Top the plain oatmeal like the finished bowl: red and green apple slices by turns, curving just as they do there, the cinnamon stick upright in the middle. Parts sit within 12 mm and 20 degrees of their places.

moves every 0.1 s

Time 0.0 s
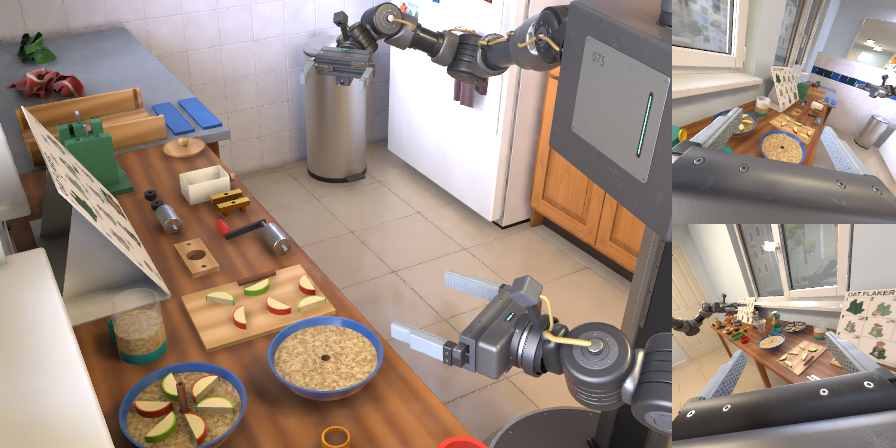C531 R496629601473507404404497527110e579639666 L523637430422507562562496578110e634658383

hold
R500503500 L500503500
R500509500e500509500 L500509500e500509500
R500518500e500518500 L500518500e500518500
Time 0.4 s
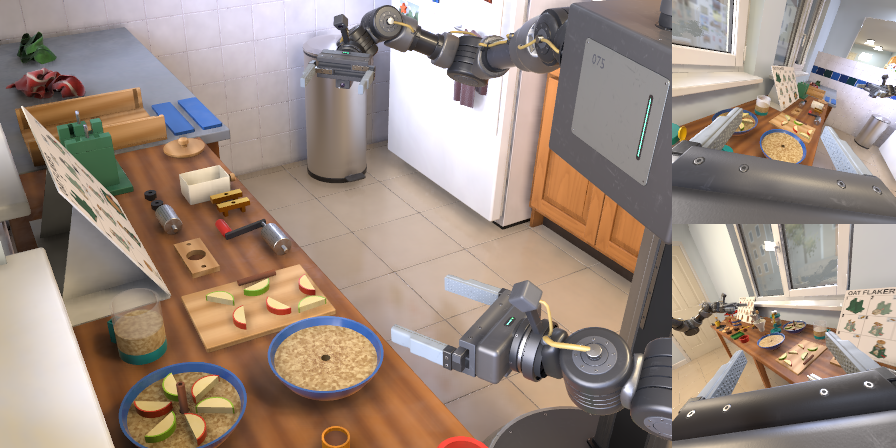C531 R497632601473507404404497527110e579640666 L524640430422507562562496578110e634660383

R500524500e500524500 L500524500e500524500
R500526500e501524500 L500526500e501525501
R500525500e501523500 L500525500e501524501
R500519500e499521500 L500519500e499521499
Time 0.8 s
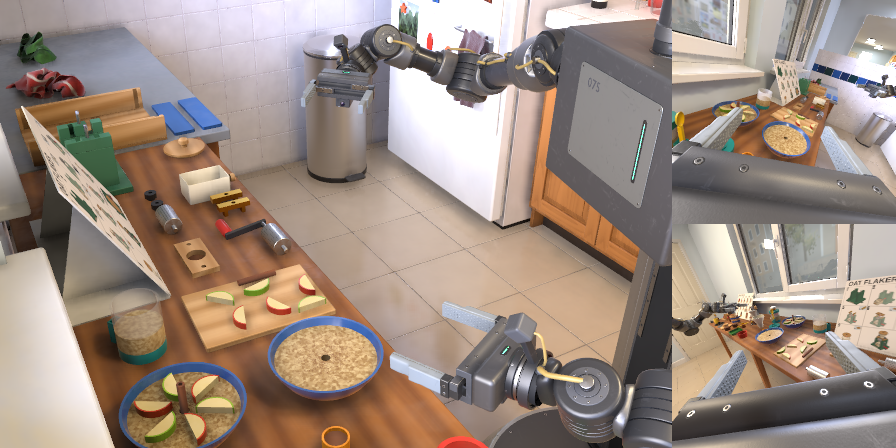C531 R496642601473507404404497527110e579650666 L524650430422507562562496578110e635670383

R500511500e499516500 L500511500e498514498
hold
hold
hold
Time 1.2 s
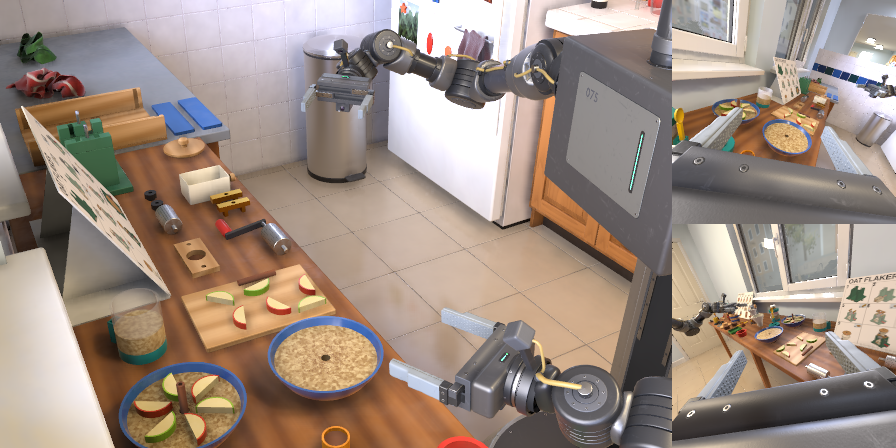C531 R496644601473507404404497527110e579654666 L523652430422507562562496578110e634673383

hold
L498501502500500500460
L490505512498498498460
L481509525496496496460
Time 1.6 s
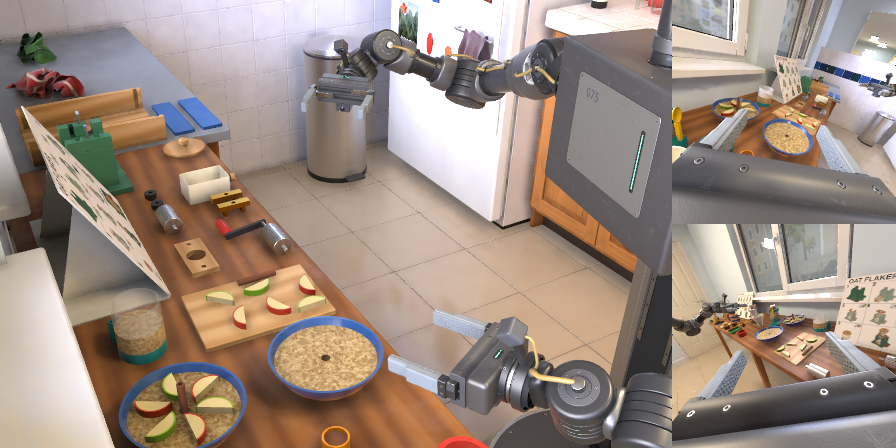C531 R496644601473507404404497527110e579654666 L521653433421509561561497579089e632674383

R500500500 L473512536496495494460
L468514541496495494460
L466515543495495494464
L467515542495495495500
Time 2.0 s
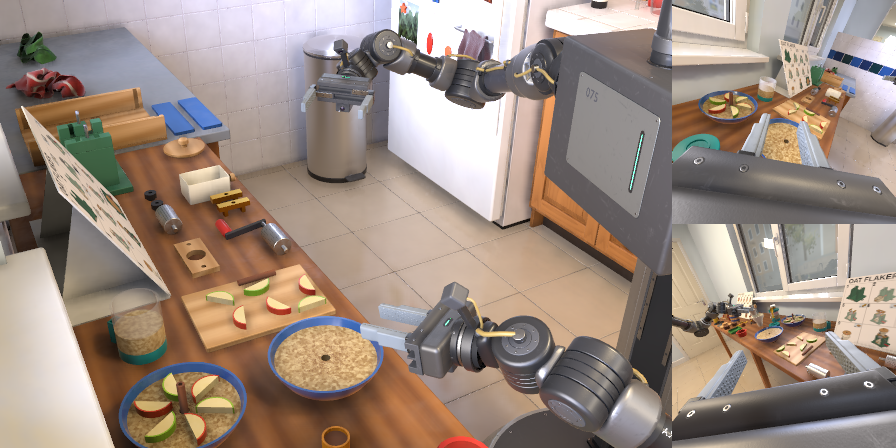C531 R496644601473507404404497527110e579654666 L508659450418520554555497584032e615678391

L467516542496495495500
L467516542496495495500e456512537
L467516542496495494500e458510539
L467516542497496494500e461508541
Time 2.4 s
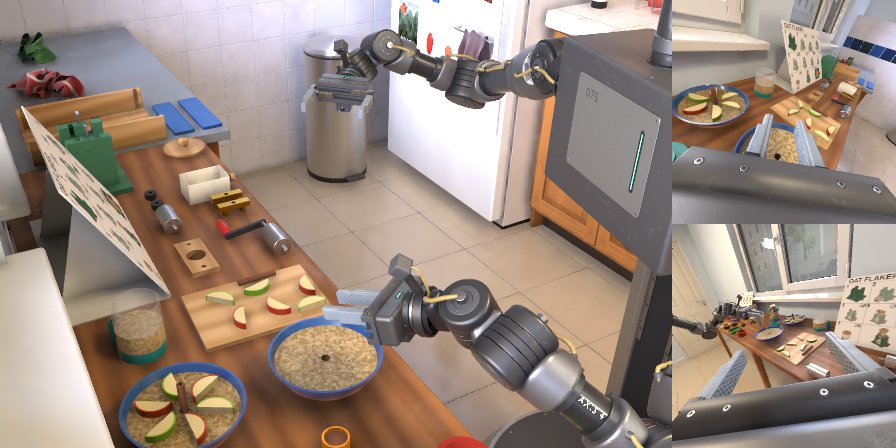C531 R496644601473507404404497527110e579654666 L494666467417529547549498587031e597683405

L467517542497496495500e465506542
L467517542497495495500
L467517541497495495500
L467518541497495494500
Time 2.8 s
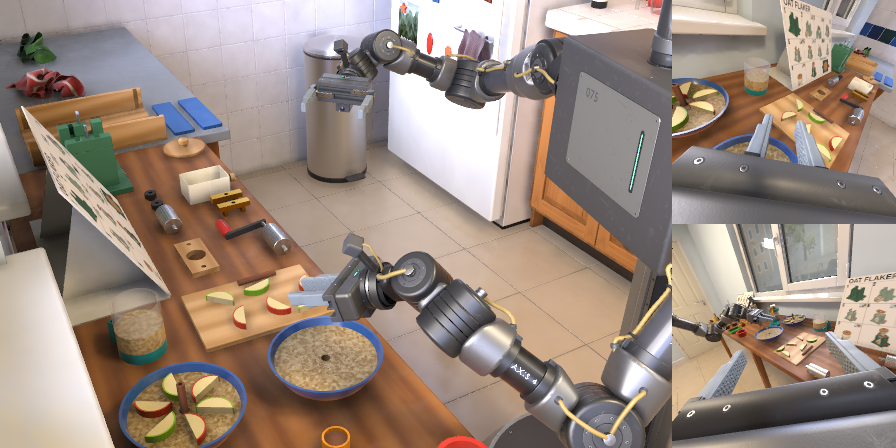C531 R496644601473507404404497527110e579654666 L481672485416537541543499590031e583684423

L466518540497495494500
L466519540497495495500
L466520539497495495500
L466520539497495495500e475486541
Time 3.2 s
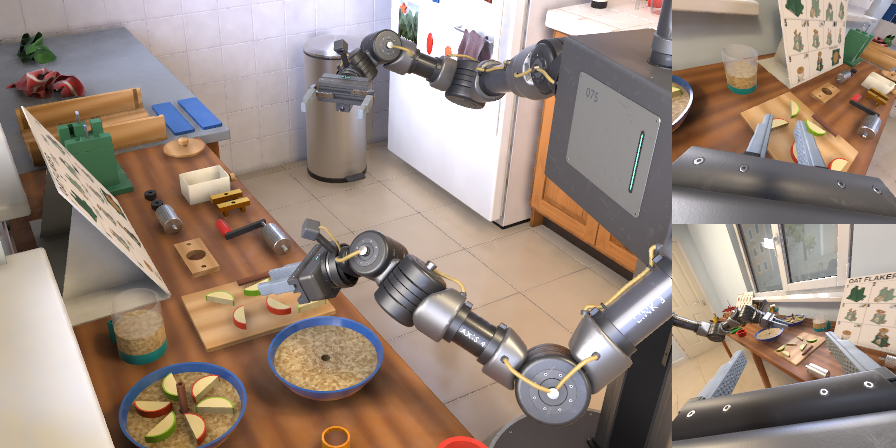C531 R496644601473507404404497527110e579654666 L467680502417545533537500593031e572681439

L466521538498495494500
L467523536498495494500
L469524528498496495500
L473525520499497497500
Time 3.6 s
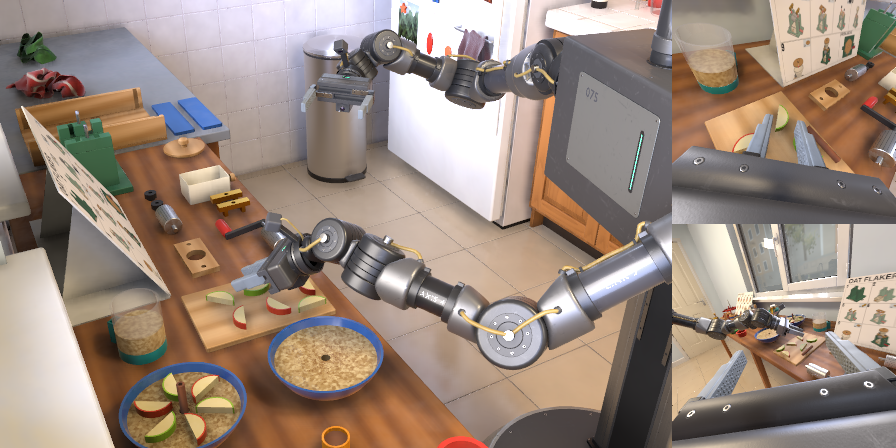C531 R496644601473507404404497527110e579654666 L453690517419552527532500595031e562672457

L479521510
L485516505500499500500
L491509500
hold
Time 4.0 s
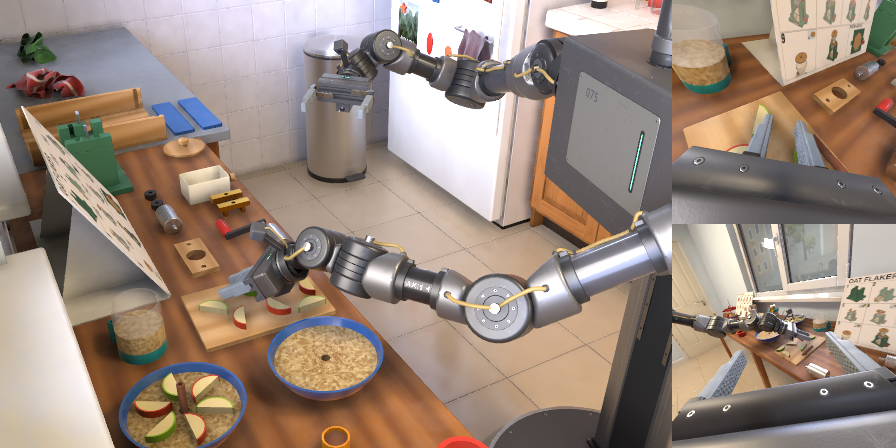C531 R496644601473507404404497527110e579654666 L448695519419553526531500595031e559666464

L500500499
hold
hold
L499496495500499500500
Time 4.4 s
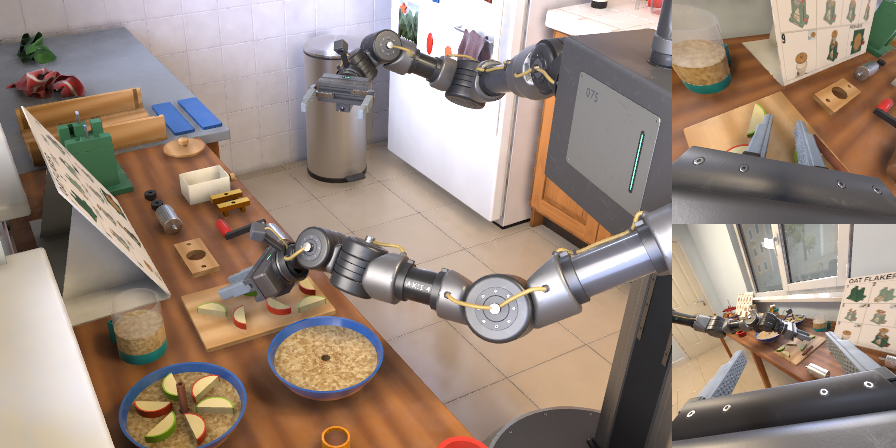C531 R496644601473507404404497527110e579654666 L448695519419553526531500595031e559666464

L498493490500498500500
L497495484500496500500
L496501480500495500500
L495505483
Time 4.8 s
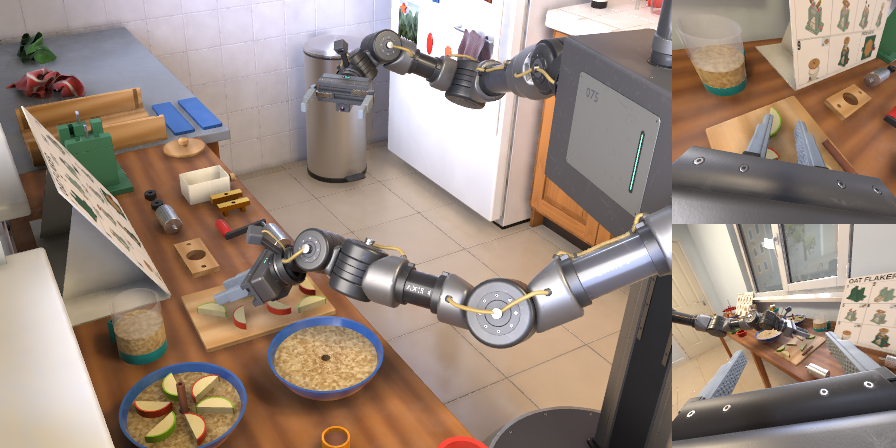C531 R496644601473507404404497527110e579654666 L446694512418553521525500597031e558666461

L495506489500498500500
L496503495
hold
hold
hold
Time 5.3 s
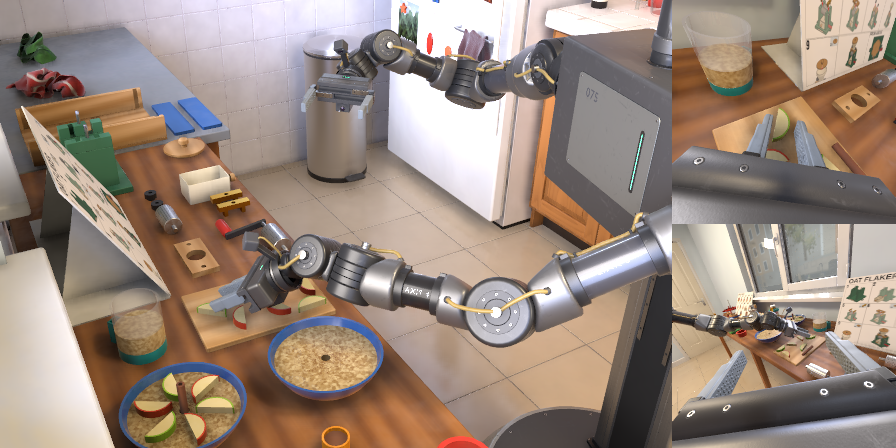C531 R496644601473507404404497527110e579654666 L445695510418553520524500597031e558666461

hold
L499502500
L497503501
L496504501
L496504501
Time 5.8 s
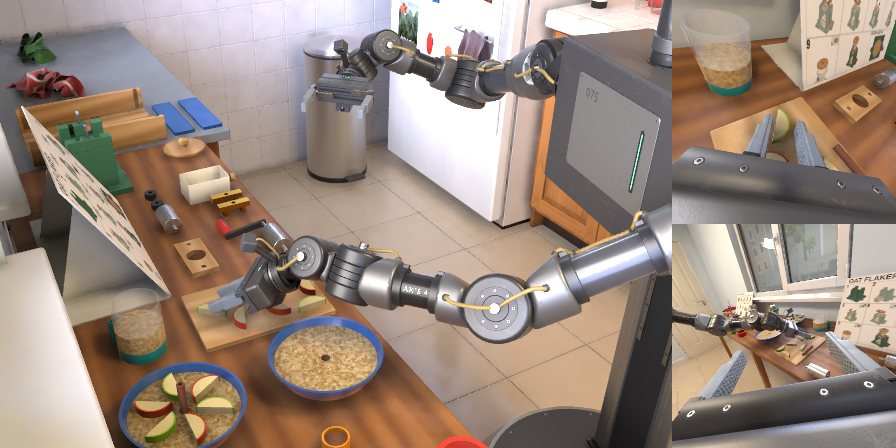C531 R496644601473507404404497527110e579654666 L444696511418553520524500597031e557665462

L496505501
L496504501
L496504501
L496503501
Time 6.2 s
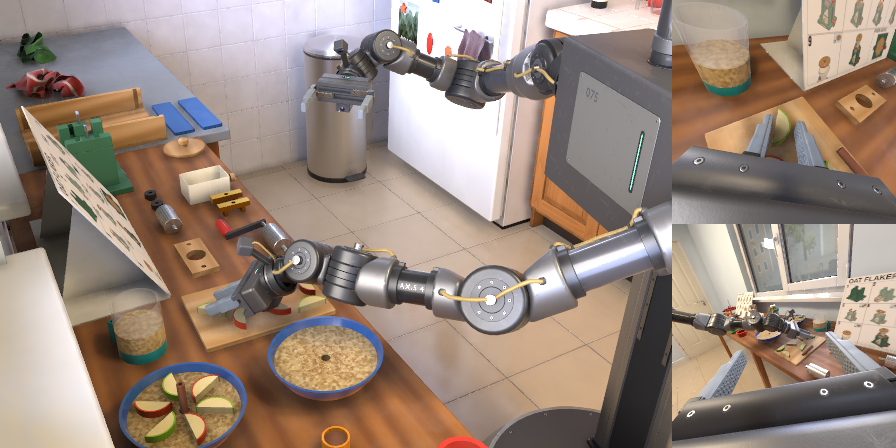C531 R496644601473507404404497527110e579654666 L442698511418553520524500597031e557663465

L496504500
L497503500
hold
hold
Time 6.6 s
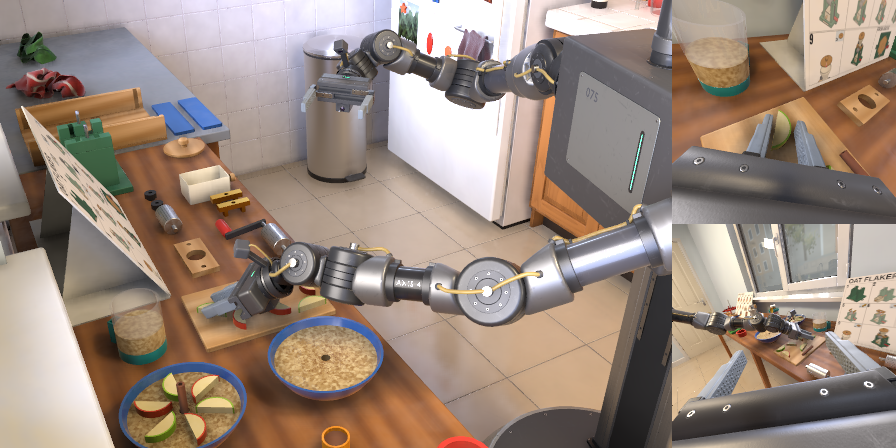C531 R496644601473507404404497527110e579654666 L441700511418553520524500597031e556661467

L500500500501500500486
hold
hold
hold
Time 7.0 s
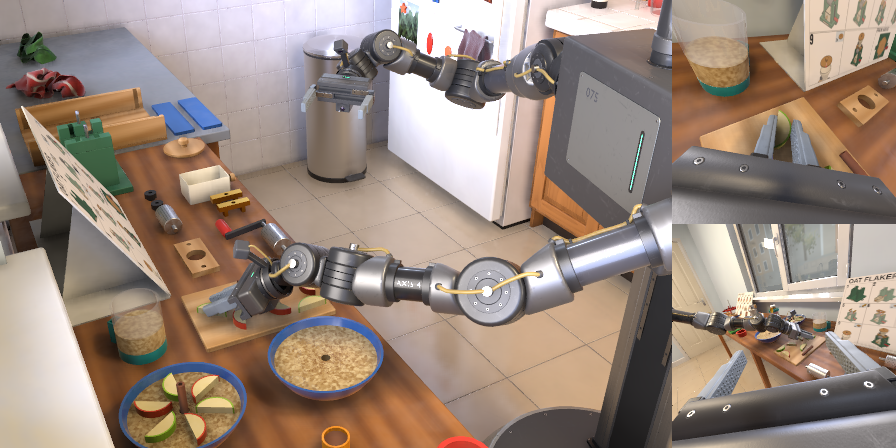C531 R496644601473507404404497527110e579654666 L441700511418553521524499597020e556661467

hold
hold
L501491499
L503482498500501500500e501504492
L511475491500504500500
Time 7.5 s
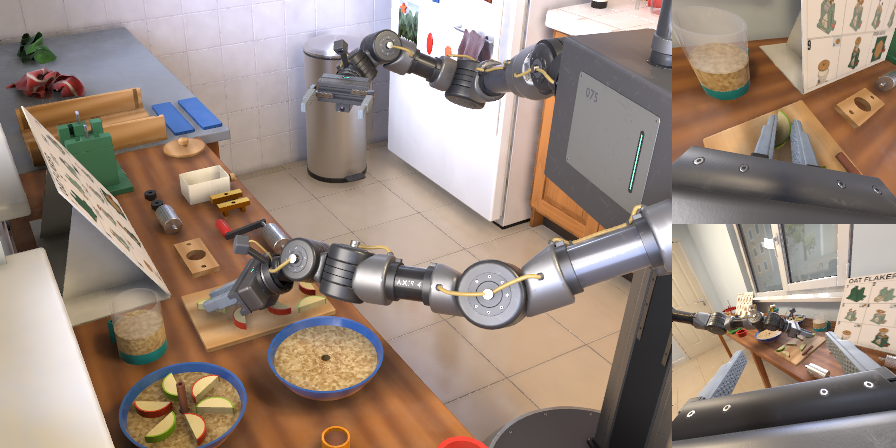C531 R496644601473507404404497527110e579654666 L441696511418553521525499597020e556662465

L521475483500507500500
L530478474500511500500
L537483469500514500500
L539488467500516500500
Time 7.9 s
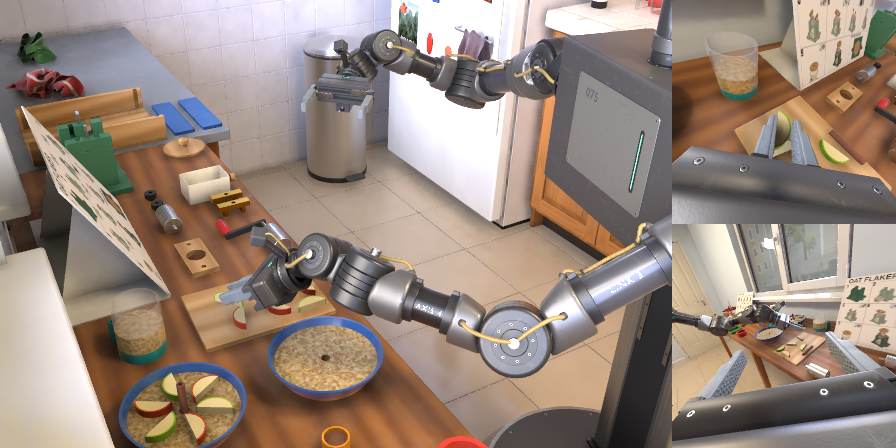C531 R496644601473507404404497527110e579654666 L453687502421553532538500593020e562670447

L539492468500517500500e519513460
L540495468500517500500e518509462
L540496469500517500500e517505462
L540498468500517499500e516500461
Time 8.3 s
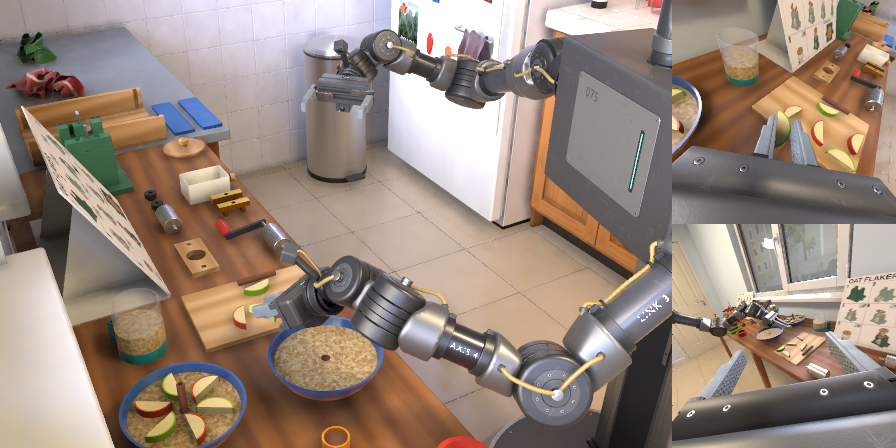C531 R496644601473507404404497527110e579654666 L469684489430552549558501581020e569674431

L540500468500518499500e516497462
L541501468500518499500
L541502468501517499500e519492459
L541505468501517499500e521488456
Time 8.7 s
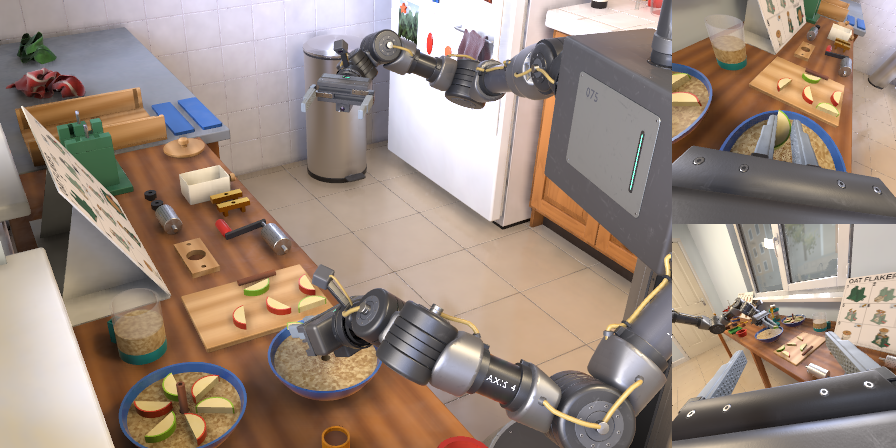C531 R496644601473507404404497527110e579654666 L485684475444553564576501565020e576673415

L539507470500516500500e522485456
L532510475500512500500e520489467
L523512482501508499500
L512513491501505499500
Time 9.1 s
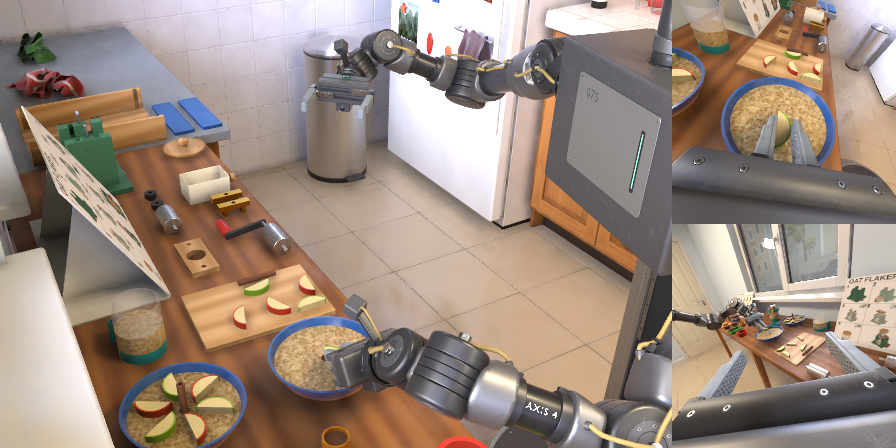C531 R497644601473507404404497527110e579654666 L498688465456553573586500551020e585669401

L504512497
L501510500
L500507500500500500511
L500504500
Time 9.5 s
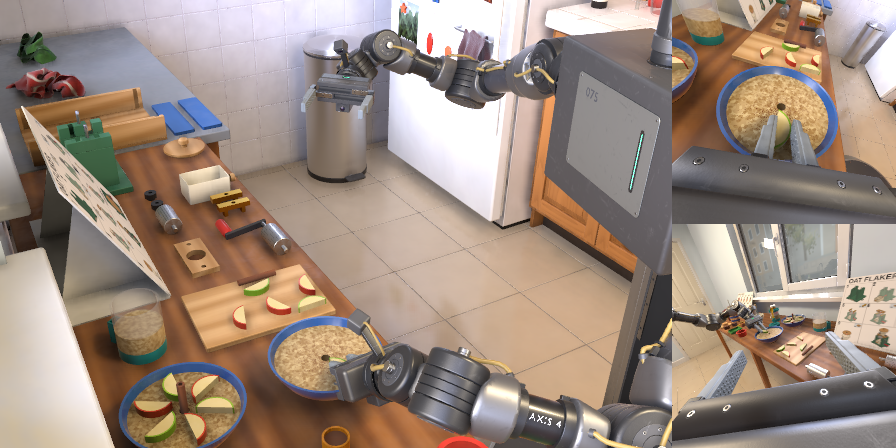C531 R496644601473507404404497527110e579654666 L499692464458553574587500550020e586670401

L500502500
hold
hold
hold
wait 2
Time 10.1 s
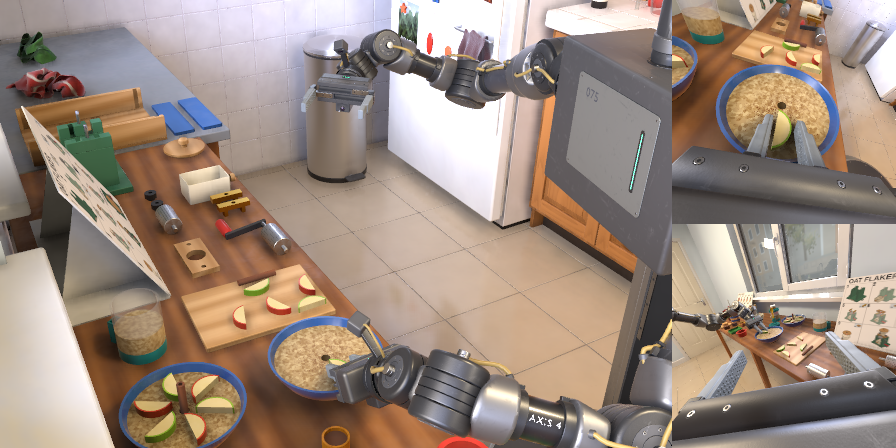C531 R496644601473507404404497527110e579654666 L499693464458552574587500550031e586671401

L502491498
L502482500
L498478515498501499500e487485498
L494481534497502498500e476484508
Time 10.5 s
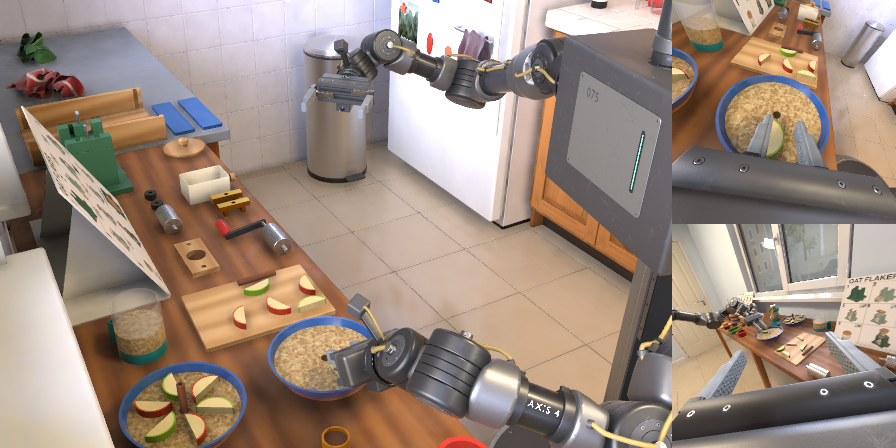C531 R497644601473507404404497527110e579654666 L499686467459554573587500549031e584668400

L489486548496503498500e468486520
L487492553496504497500e465490530
L486496554495504497500e465490536
L487499554495504498500
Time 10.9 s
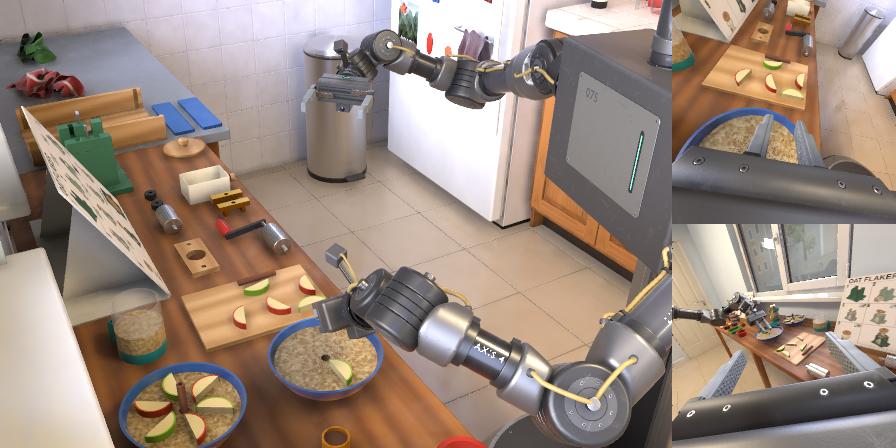C531 R496644601473507404404497527110e579654666 L494683489465560572590500544031e570663411

L487502553495504498500
L486504553496503498500
L485507553496503498500
L486511551496503499500
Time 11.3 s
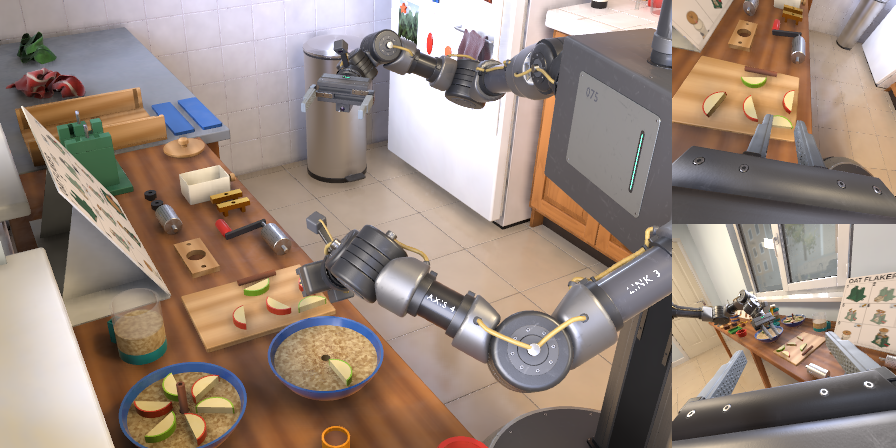C531 R496644601473507404404497527110e579654666 L488686512470565570592499540031e559657429

L487517544497502499500
L489521534
L492520522
L495516513
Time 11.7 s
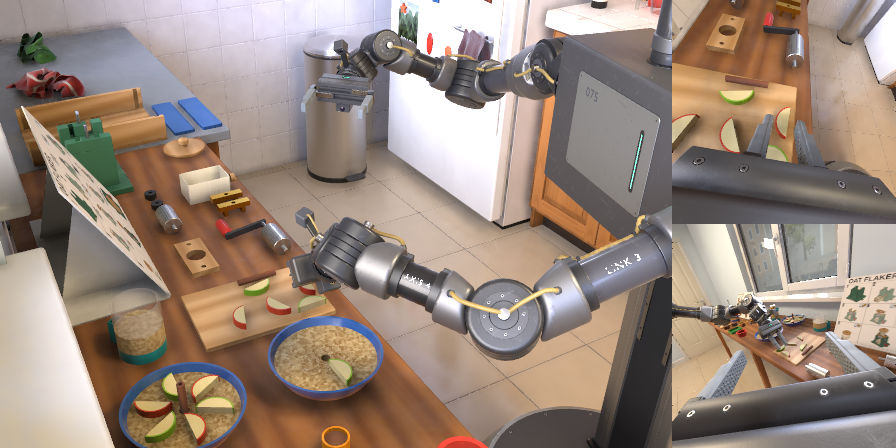C531 R496644601473507404404497527110e579654666 L484694525472567569592499538031e554655443

L497509505
L499503501
hold
hold
hold
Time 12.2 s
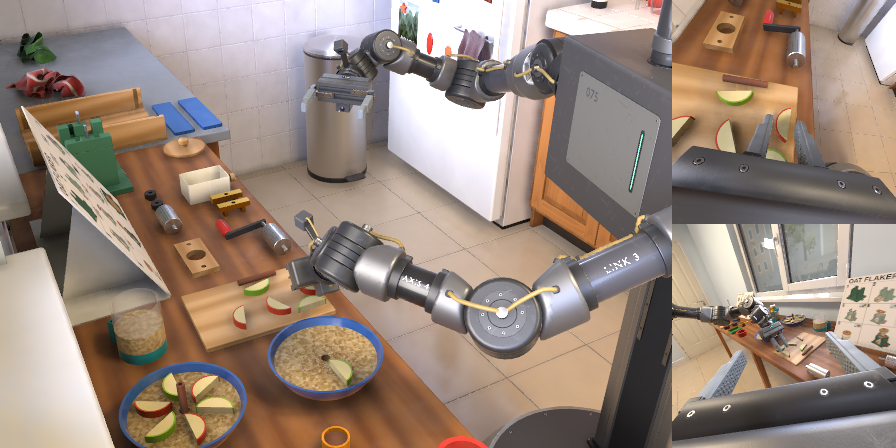C531 R496644601473507404404497527110e579654666 L484695526471567569592500539031e554656444

L499502501
L499504502
L499505503
L499505504
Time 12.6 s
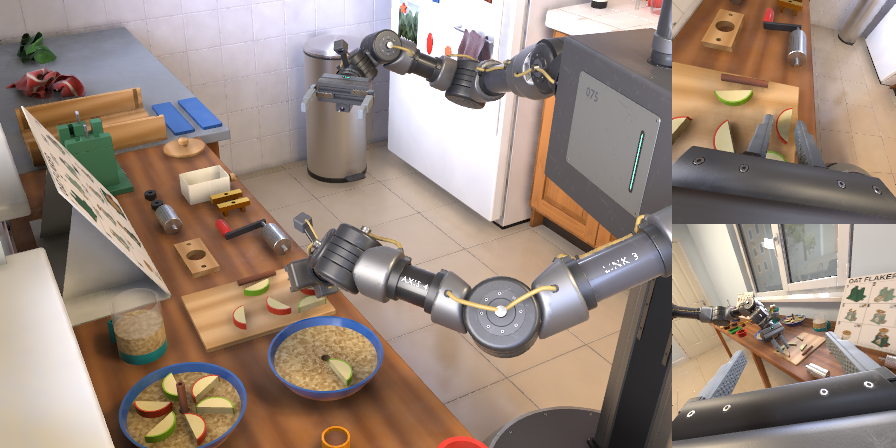C531 R496644601473507404404497527110e579654666 L483697527472567569592500539031e554656445

L499504504
L499504504
L498505503
L498505503
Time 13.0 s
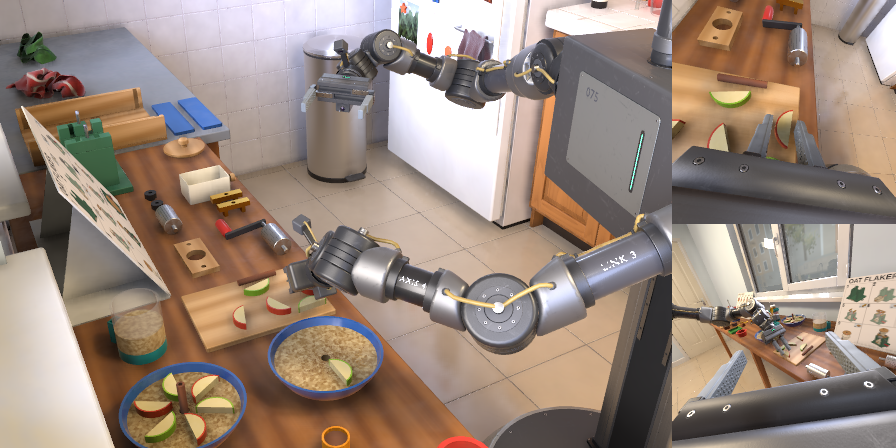C531 R496644601473507404404497527110e579654666 L483699528472567569592500539031e554656447

L499504503
L499503502
L500502501
hold
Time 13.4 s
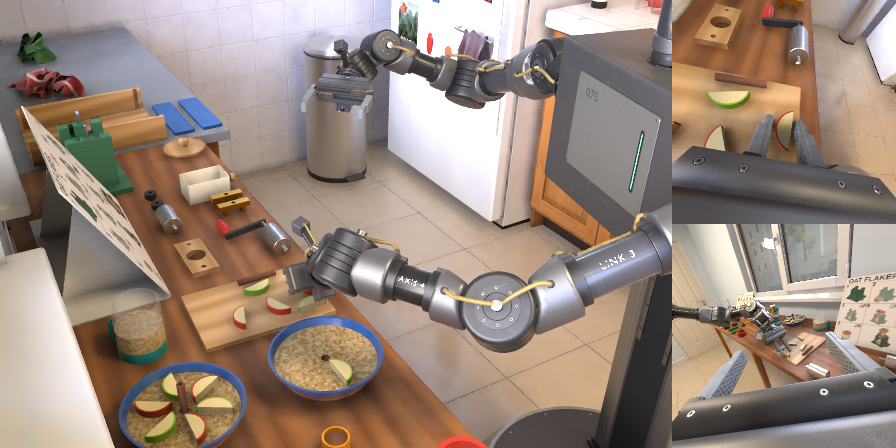C531 R496644601473507404404497527110e579654666 L482700529472567569592500538031e554656448

L500500500499501501487
hold
L500499500500500500500
hold
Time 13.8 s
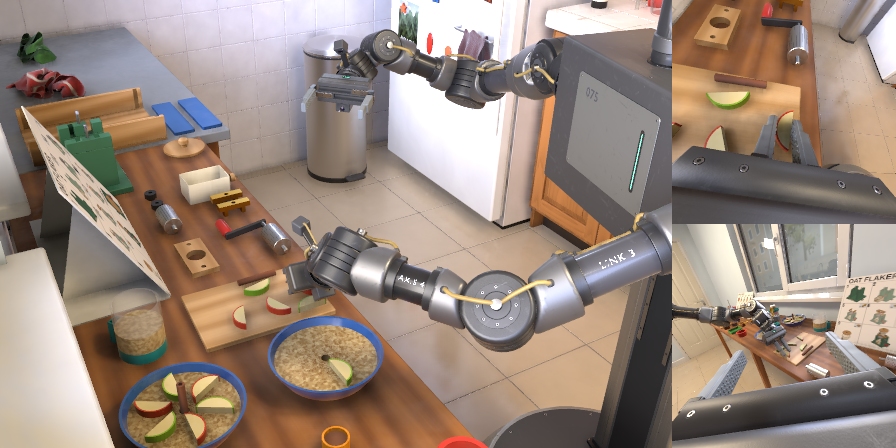C531 R496644601473507404404497527110e579654666 L482700529472567569592500538020e553656448

hold
L500500500500500500497
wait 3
L500490500e500499500
L501480497e498496497
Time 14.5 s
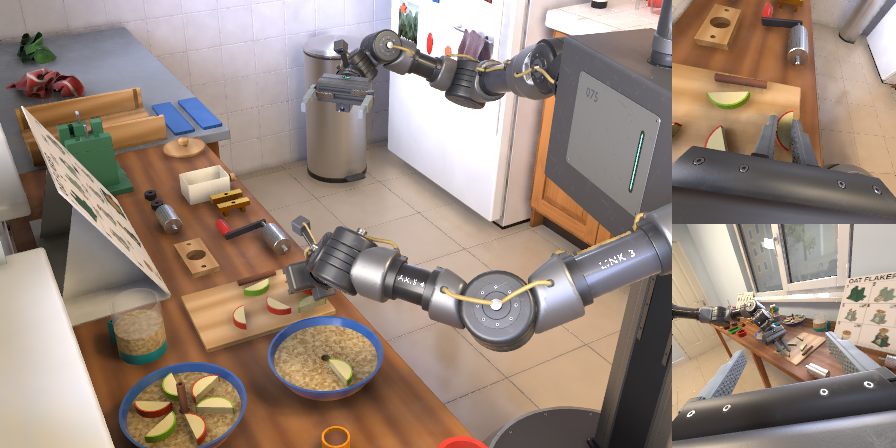C531 R496644601473507404404497527110e579654666 L482699529471567568592500538020e553656449

L502472486500499500500
L502470472500498500500
L503474458500497500500
L504481448500496500500
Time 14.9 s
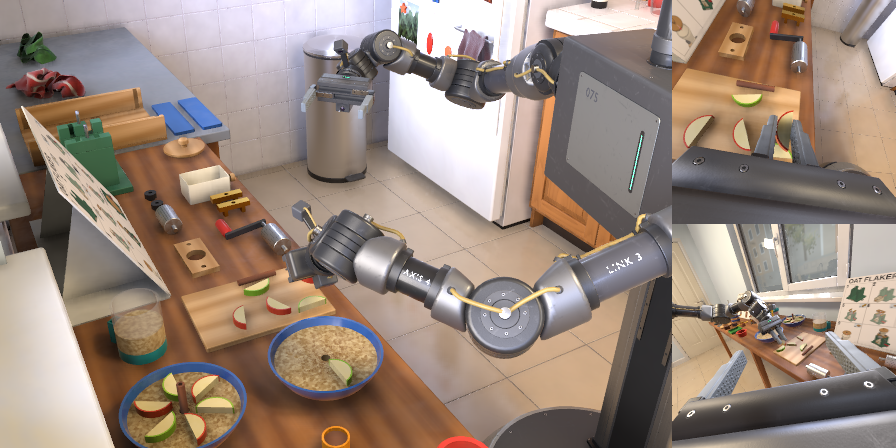C531 R496644601473507404404497527110e579654666 L483687519470567568591501541020e554654439

L504489443500495500500
L504495443501496499500
L505501444501496499500e518506465
L504506446500496500500
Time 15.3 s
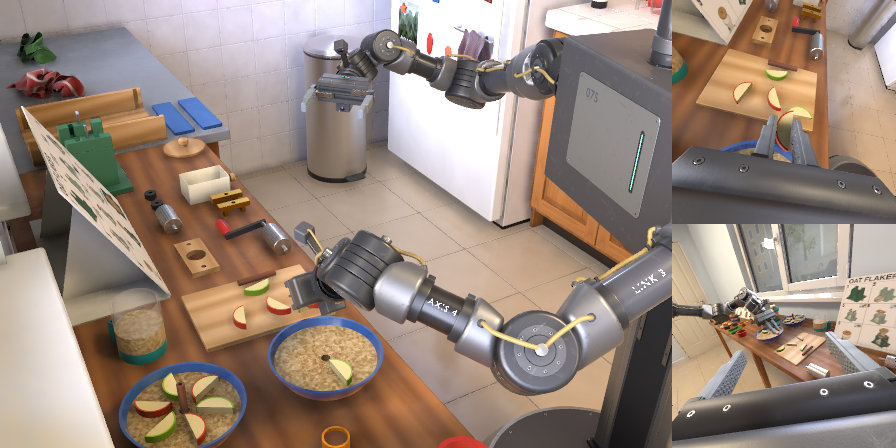C531 R496644601473507404404497527110e579654666 L484684495465567566588500547020e560655423

L504511458500497500500
L502513471500498500500
L501514486
L500513495
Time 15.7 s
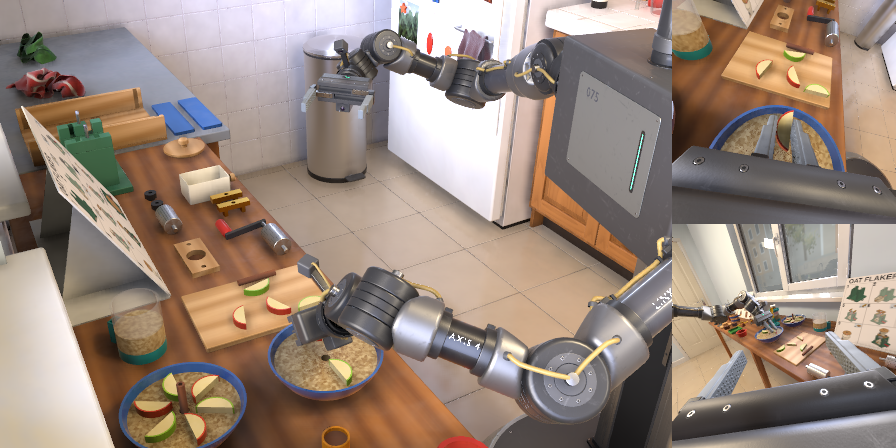C531 R496644601473507404404497527110e579654666 L485689482463567565587500550020e565657415

L500511499
L500507500500499500511
L500504500
L500502500
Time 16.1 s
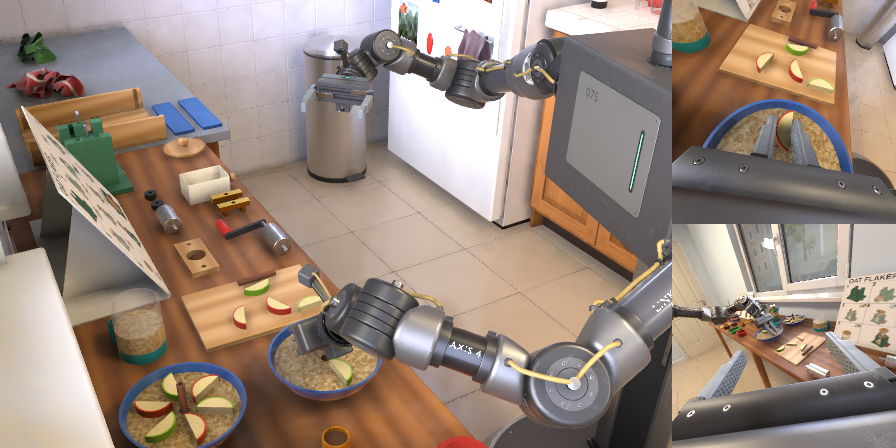C531 R496644601473507404404497527110e579654666 L485693482463567564587500550028e566659415

hold
hold
hold
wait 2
L502491498
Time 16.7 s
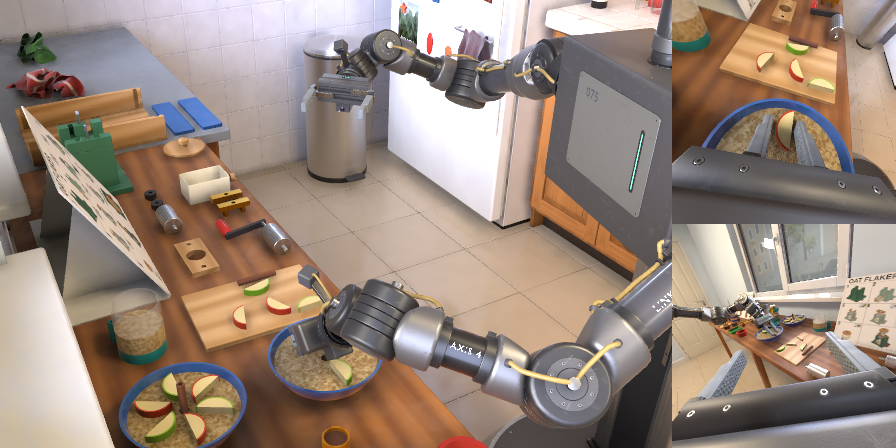C531 R496644601473507404404497527110e579654666 L485693482463567564586500550031e566659415

L502482499500499500500
L497479510498494499500
L491483525497488498500
L487489536497485497500
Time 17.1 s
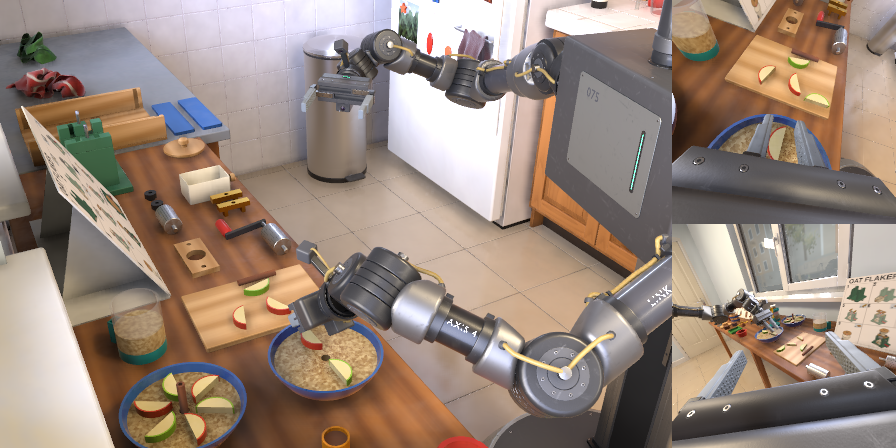C531 R496644601473507404404497527110e579654666 L483686488457569558580500560031e563656417

L485495539497483497500
L483502540496483497500
L483508538497484497500e484500542
L483515532498488498500e490504537
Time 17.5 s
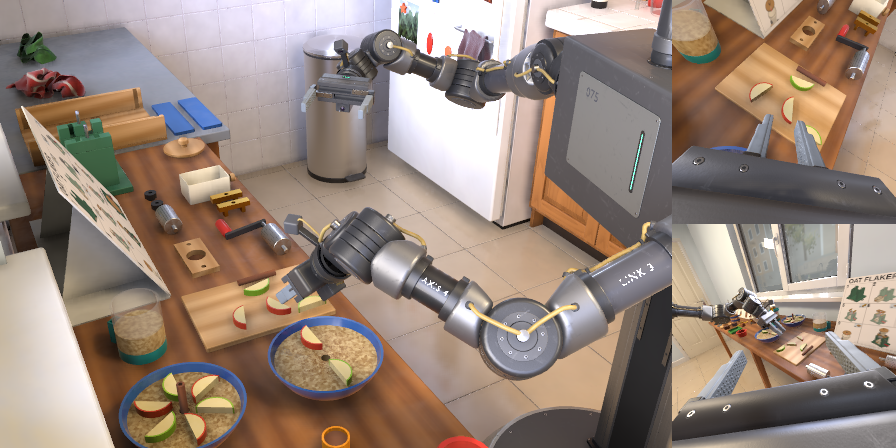C531 R496644601473507404404497527110e579654666 L477687504449574544565499576031e556655433

L485520525499493499500
L488521515499497500500
L491517507
L495510502
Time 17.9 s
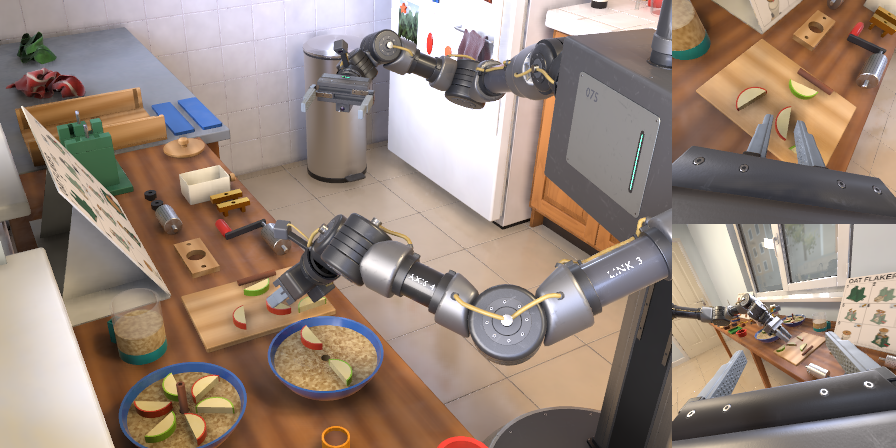C531 R496644601473507404404497527110e579654666 L472695510447574541561500579031e555657442

hold
hold
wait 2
L499502500
L498504501
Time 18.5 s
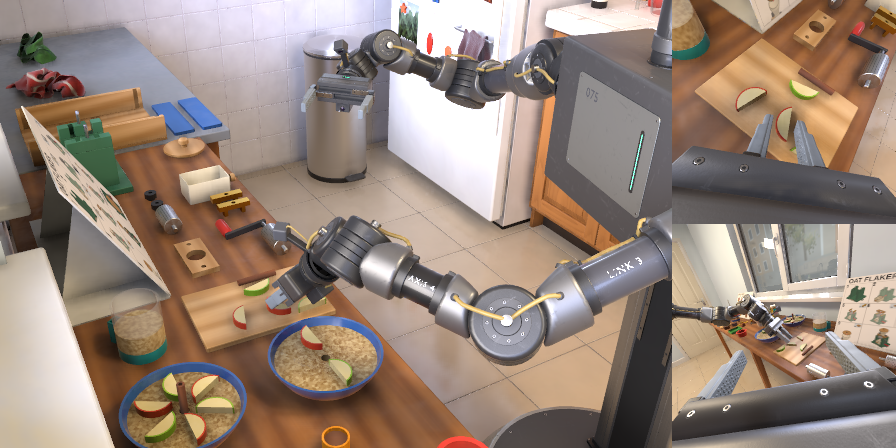C531 R496644601473507404404497527110e579654666 L472695510447574541561500579031e555657442

L498505502500499500500
L498505502
L498505502
L497505502
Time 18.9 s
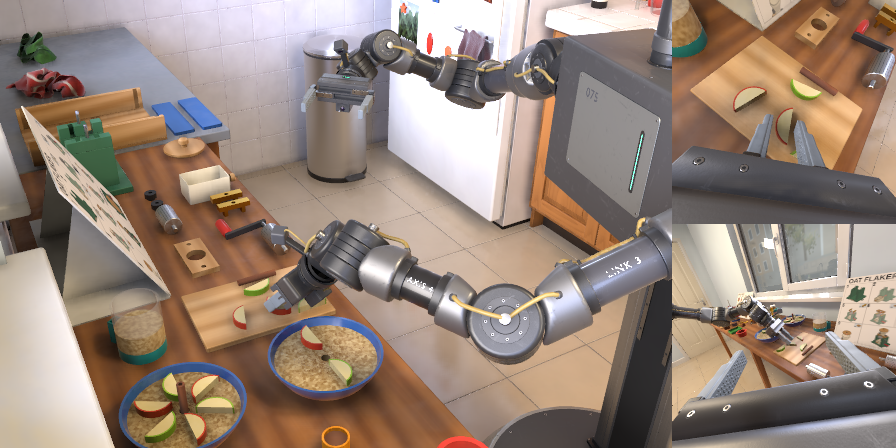C531 R496644601473507404404497527110e579654666 L471697511447574541561500580031e555658443

L497504502
L498504501
L498504501
L498504501
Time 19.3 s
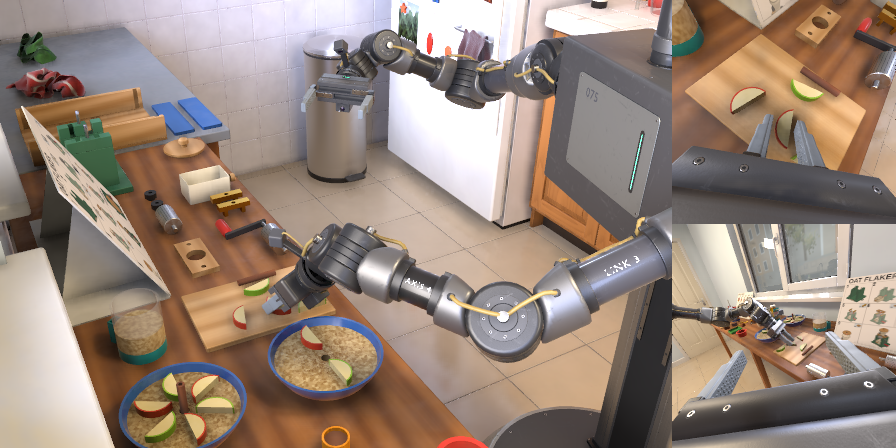C531 R496644601473507404404497527110e579654666 L470699512447574541561500580031e555658445

hold
hold
L500500500500500500487
hold
hold
